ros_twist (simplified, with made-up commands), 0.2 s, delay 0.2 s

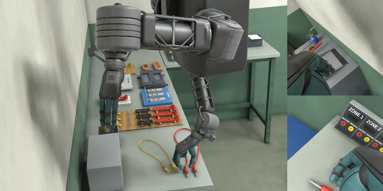R 18 -151 32, 1 5 -100, 99 -15 0, 24, tips 15 27 125, 23 66 125, 6 67 125, -10 40 66. L 352 103 481, 7 -13 -99, -31 -94 11, 96, tips 15 12 123, 21 -106 124, 4 -106 125, -13 -107 122. Base. Camera 464 1209 1050, -19 -89 -42, -97 24 -7

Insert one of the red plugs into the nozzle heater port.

right_twist: {linear: {x: 0.001, y: 0.001, z: -0.021}, angular: {x: 0.00, y: 0.00, z: 0.00}}
right_gripper: {position: 0.024}
right_thumb: {thumb_x: 0.000, thumb_y: 0.000, thumb_z: 0.000}
right_index: {index_x: 0.000, index_y: 0.000, index_z: 0.000}
right_middle: {middle_x: 0.000, middle_y: 0.000, middle_z: 0.000}
right_ring: {ring_x: 0.000, ring_y: 0.000, ring_z: 0.000}
left_twist: {linear: {x: 0.000, y: 0.000, z: 0.000}, angular: {x: 0.00, y: 0.00, z: 0.00}}
left_gripper: {position: 0.096}
left_thumb: {thumb_x: 0.000, thumb_y: 0.000, thumb_z: 0.000}
left_index: {index_x: 0.000, index_y: 0.000, index_z: 0.000}
left_middle: {middle_x: 0.000, middle_y: 0.000, middle_z: 0.000}
left_ring: {ring_x: 0.000, ring_y: 0.000, ring_z: 0.000}
cmd_vel: {linear: {x: 0.000, y: 0.000}, angular: {z: 0.00}}
